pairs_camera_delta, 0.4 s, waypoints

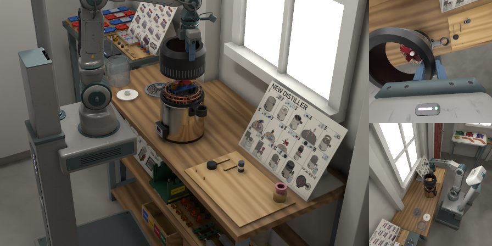R 21 -257 2163, 0 84 54, 35 51 -79, 25. Base. Camera 1363, 0 -84 -55

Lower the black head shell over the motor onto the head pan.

position x=-1 y=+45 z=+28 rotation rx=-0.8 ry=+0.1 rz=+0.0 grip=-6 | base forward=+0 left=+0 turn_left=+0.0
